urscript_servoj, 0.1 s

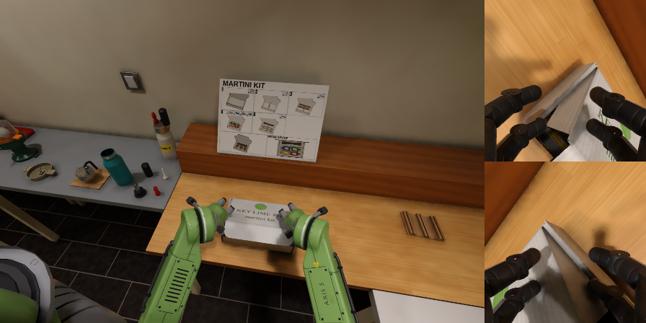R joints -17 -44 66 86 144 88 -51, 495 -112 959, 58 1 -82, -60 -67 -43, 46, tips 18 -31 147, 18 31 146, -18 30 147, -18 -34 147. L joints -12 -50 64 100 144 95 -53, 458 148 986, 57 0 -82, 67 -58 46, 46, tips 18 31 146, 18 -31 147, -18 -27 146, -18 30 147. Torso joints 783. Base. Camera 111 13 1631, 69 11 -72, 15 -99 0
servoj([-0.3020, -0.7632, 1.1489, 1.4964, 2.5197, 1.5368, -0.8893]) # right
rq_move(162) # right
set_thumb([0.018, -0.031, 0.147]) # right
set_index([0.018, 0.031, 0.146]) # right
set_middle([-0.018, 0.030, 0.147]) # right
set_ring([-0.018, -0.034, 0.147]) # right
servoj([-0.2109, -0.8773, 1.1122, 1.7404, 2.5188, 1.6535, -0.9204]) # left
rq_move(162) # left
set_thumb([0.018, 0.031, 0.146]) # left
set_index([0.018, -0.031, 0.147]) # left
set_middle([-0.018, -0.027, 0.146]) # left
set_ring([-0.018, 0.030, 0.147]) # left
set_torso([0.783])
set_base([0.000, 0.000, 0.0000])

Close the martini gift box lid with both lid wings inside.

servoj([-0.2885, -0.7947, 1.1960, 1.4686, 2.5317, 1.5219, -0.8951]) # right
rq_move(163) # right
set_middle([-0.018, 0.027, 0.146]) # right
set_ring([-0.018, -0.026, 0.146]) # right
servoj([-0.2683, -0.9257, 1.0889, 1.9010, 2.4269, 1.8098, -0.7915]) # left
set_middle([-0.018, -0.031, 0.146]) # left
set_ring([-0.018, 0.031, 0.147]) # left
set_torso([0.781])
set_base([0.000, 0.000, -0.0002])
